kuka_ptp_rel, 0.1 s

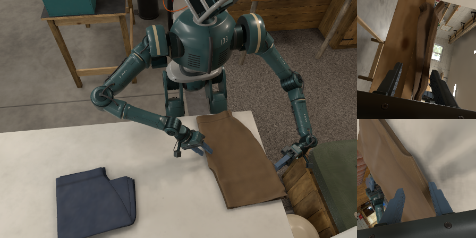R joints 73 53 -95 116 -109 33 92, 446 -75 46, 30 63 -71, -33 -63 -70, 43. L joints 33 40 -43 56 -31 61 -20, 558 225 -4, 41 -91 -9, 4 -8 100, 50. Torso joints 351. Base. Camera 971 -303 1086, -57 11 -82, 20 98 0

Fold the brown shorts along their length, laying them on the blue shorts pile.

L: PTP_REL {A1 0.03, A2 -0.02, A3 -0.02, A4 -0.06, A5 0.01, A6 0.02, A7 -0.01}
